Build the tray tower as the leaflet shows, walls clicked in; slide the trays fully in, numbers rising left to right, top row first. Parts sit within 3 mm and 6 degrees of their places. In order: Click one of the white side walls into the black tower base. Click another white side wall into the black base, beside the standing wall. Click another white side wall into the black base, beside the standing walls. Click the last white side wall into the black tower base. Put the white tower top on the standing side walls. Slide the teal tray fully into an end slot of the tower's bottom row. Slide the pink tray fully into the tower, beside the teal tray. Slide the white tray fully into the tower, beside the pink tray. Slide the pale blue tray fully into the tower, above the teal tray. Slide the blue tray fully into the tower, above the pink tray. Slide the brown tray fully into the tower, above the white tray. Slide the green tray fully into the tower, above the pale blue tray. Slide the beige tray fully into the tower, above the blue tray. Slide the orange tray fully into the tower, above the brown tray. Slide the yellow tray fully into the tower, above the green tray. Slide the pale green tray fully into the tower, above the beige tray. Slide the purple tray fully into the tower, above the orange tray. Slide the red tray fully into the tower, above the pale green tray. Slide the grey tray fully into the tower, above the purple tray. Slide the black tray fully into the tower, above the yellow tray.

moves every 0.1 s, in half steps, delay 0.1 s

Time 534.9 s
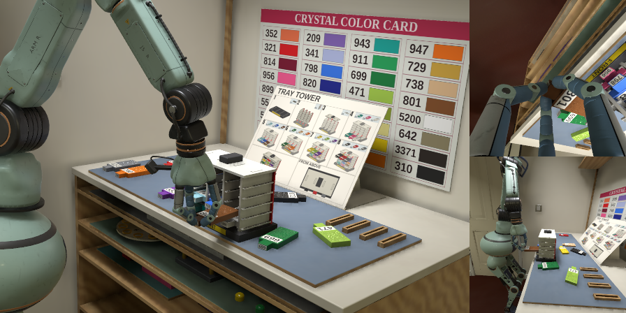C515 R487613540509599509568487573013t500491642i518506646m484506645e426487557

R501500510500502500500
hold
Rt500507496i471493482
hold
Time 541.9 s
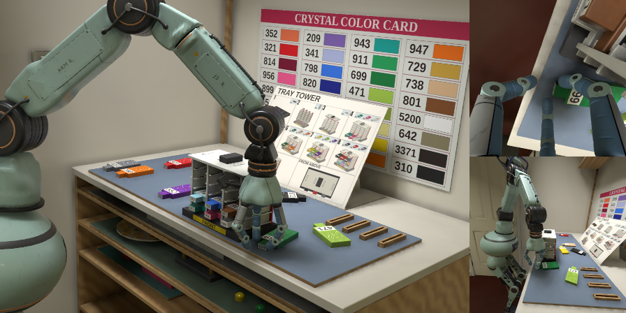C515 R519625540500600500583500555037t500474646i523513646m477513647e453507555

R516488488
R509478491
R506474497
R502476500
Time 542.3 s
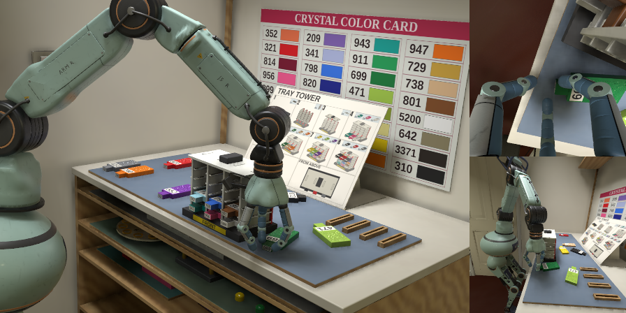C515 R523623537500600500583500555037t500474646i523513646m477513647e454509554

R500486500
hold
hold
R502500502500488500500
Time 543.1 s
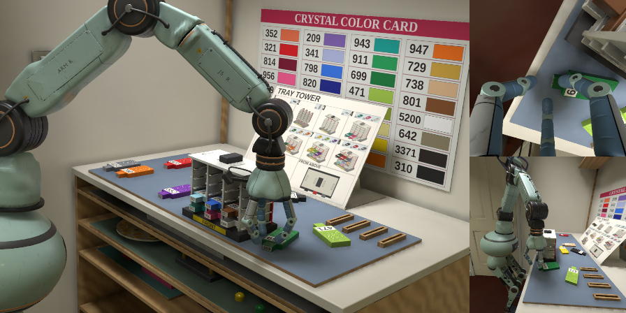C515 R524620538500600500572500570037t500474646i523513646m477513647e453508554

R505500507500466500500
R502500502500482500500
R500500500
hold
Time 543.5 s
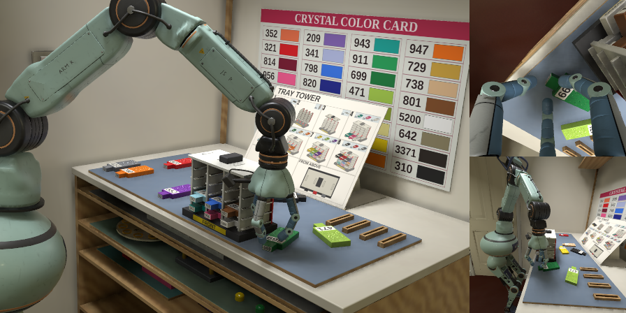C515 R525620540500600501550500586037t500474646i523513646m477513647e454508555

hold
R500508500
R500516500
R500524502
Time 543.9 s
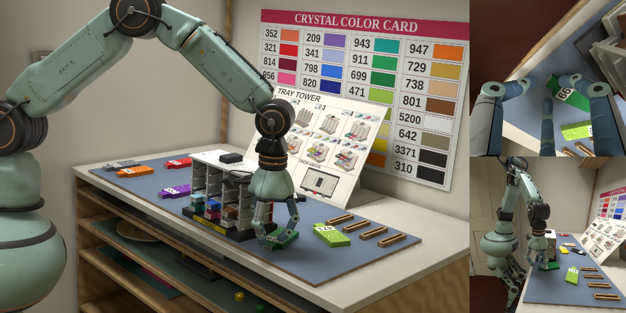C515 R525621540500600501550500586037t500474646i523513646m477513647e454509555

R500530502
R500526500
R500516500
hold
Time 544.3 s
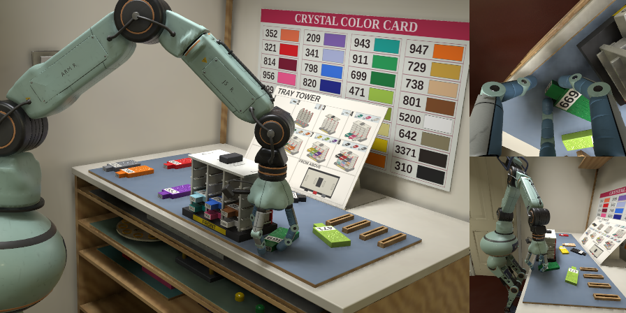C515 R525626540500600501550500586037t500474646i523513646m477513647e456511555

R500502500
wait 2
R500502502t500511500i490495500m510495500
R501502504
R501502506t500512500i489494500m511494500
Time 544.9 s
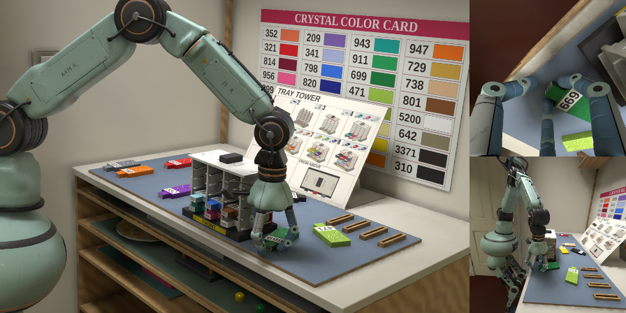C515 R525626540500600501550499586034t500476646i522512647m478512647e456511555

R503504504t500502498i494497497m506497497
Rt500507495i484493491m516493491
Rt500513491i475488483m525488483
R500502500t500514492i474488483m526488483
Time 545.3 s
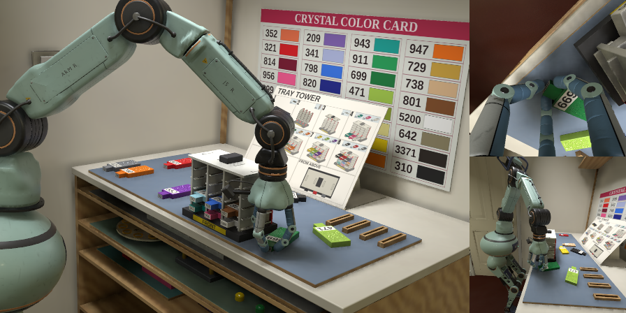C515 R525626541500600501550499586018t500487644i518507646m483507647e456511555

Rt500510494m525490484
Ri475491485
hold
Rm525491485
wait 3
R500492500
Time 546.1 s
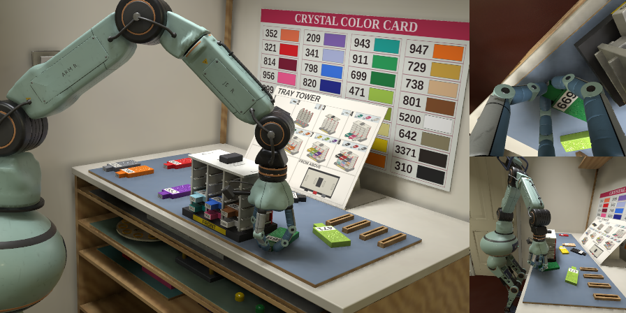C515 R525626541500600501550499586014t500490642i517505645m483505645e456511555

R498484498
R493472489
R483460478500504500500
R466452455502508498500i474491484
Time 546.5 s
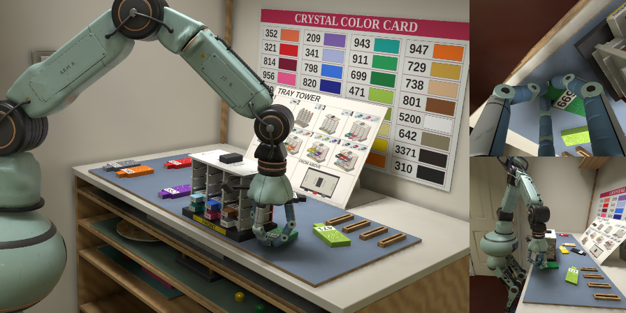C515 R524622539500600501551499586014t500491641i517505645m483505645e455510555

R448450435502510498500
R429450430504504499500
R411454442504494497500i474492484m526492484
R397462474503480496500
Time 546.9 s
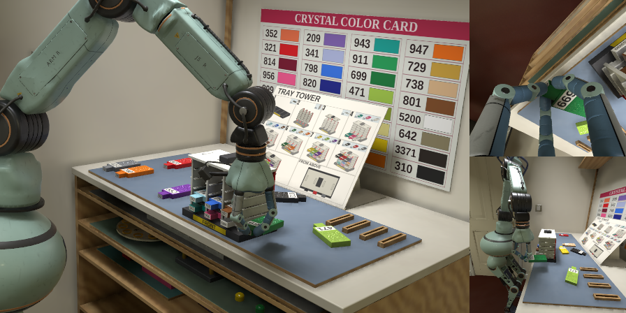C515 R511611526502600503554496584014t500491641i517505645m483505645e445500551

R388466507503470496500
R391474542504478497500
R394480567504492499500t500508496
R403486588504514501500
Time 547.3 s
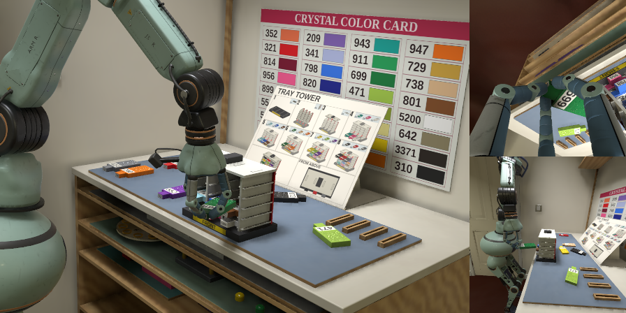C515 R488604530506600506540492591013t500491641i517505645m483505645e426487554

R412490599506530501500
R420494602506536503500
R429500593506534503500
R450510572506526503500
